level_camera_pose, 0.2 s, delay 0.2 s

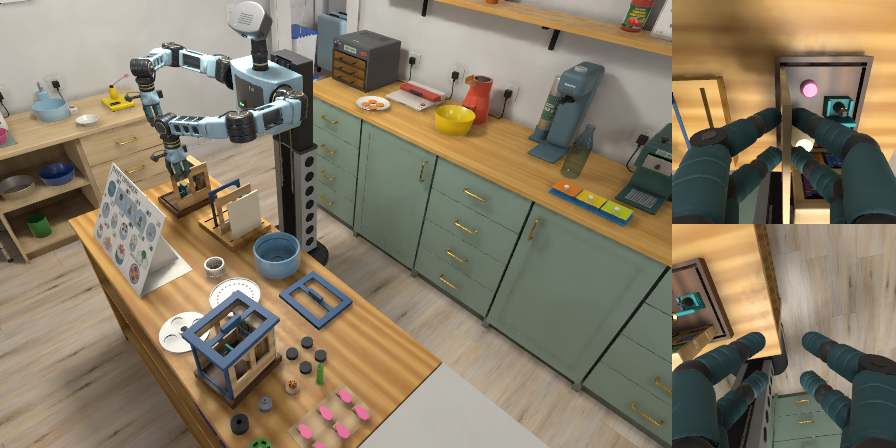R -732 817 1653, 0 100 0, -55 -1 83, 27, tips 19 -22 131, 19 22 131, -19 21 131, -19 -21 131. L -574 920 1393, 0 100 2, -72 -1 70, 5, tips 19 12 131, 19 -9 131, -19 -9 131, -19 12 132. Base. Camera 1100, 2 63 77, 100 -4 0
R317704663500600500445499583027t500500500i500500500m500500500r500500500 L356730598500600502428499570005t500500500i500500500m500500500r500500500 B500500500

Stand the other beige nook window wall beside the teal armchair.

R317704663500600501445499583027i500501500 L356729598500600502428499570028t500510500i500487500m500487500r500511499
